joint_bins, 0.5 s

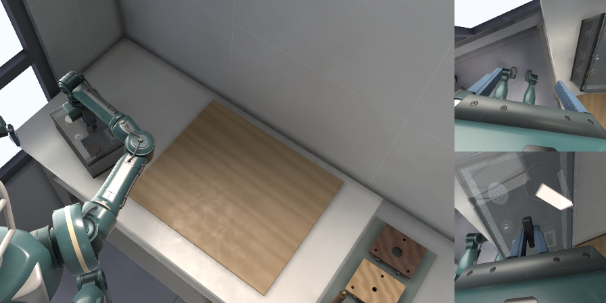R joints 83 47 -76 78 81 -101 12, 538 -326 923, -2 -6 -100, 30 -95 5, 16. L joints 108 5 -91 75 -73 95 -109, 463 -42 1028, 0 0 -100, 0 -100 0, 110. Torso joints 335. Base. Camera -525 -370 2386, 46 -21 -86, -36 -93 3

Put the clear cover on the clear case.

123 132 133 128 133 136 125 20 128 128 128 128 128 128 128 255 128 128 128 128
